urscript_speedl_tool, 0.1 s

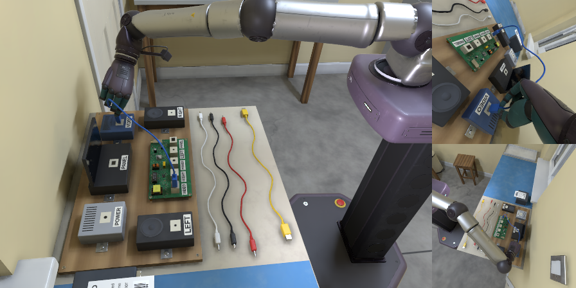R -258 566 744, -39 92 -5, 12 0 -99, 0, tips 14 38 123, 16 55 124, 6 44 73, -10 40 65, -21 39 58. Base. Camera 656, 2 68 74, 100 -3 0

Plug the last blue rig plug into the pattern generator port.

speedl(in_tool([0.016, -0.007, 0.020, 0.00, 0.00, 0.00]), a=5)
rq_move(255)
set_thumb([0.002, -0.018, 0.000])
set_index([0.002, 0.009, 0.003])
set_middle([0.000, 0.001, -0.017])
set_ring([0.000, 0.000, -0.016])
set_little([0.000, 0.006, -0.012])
set_base([0.000, 0.000, 0.00])
